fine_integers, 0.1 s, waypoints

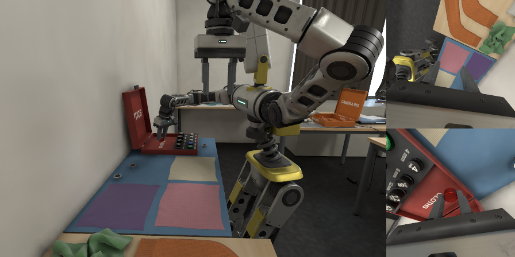R 450 -265 96, 19 -18 -96, 69 72 0, 31. L 314 337 412, 0 0 -100, 100 -2 0, 50. Base. Camera 461 841 466, -16 -95 -28, -99 17 0
45034,-26521,9626,10809,26822,-1481,3091,31438,33668,41172,22478,21938,-38,4958,0,0,0

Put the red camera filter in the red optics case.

40906,-31482,9652,8754,27556,-1225,2541,31435,33655,41155,22484,21870,31,4958,-8,-3,-1
